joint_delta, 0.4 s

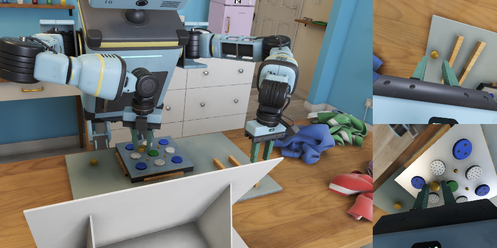R joints 131 22 -105 118 -87 77 118, 399 -53 50, 0 -1 -100, 40 92 -1, 30. L joints 131 40 -107 86 98 -80 44, 586 259 62, 1 0 -100, 1 -100 0, 35. Torso joints 351. Base. Camera 1213 -309 557, -80 40 -44, 41 91 8

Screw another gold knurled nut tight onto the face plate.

R524524504516522505473501 L504498492500504504500500
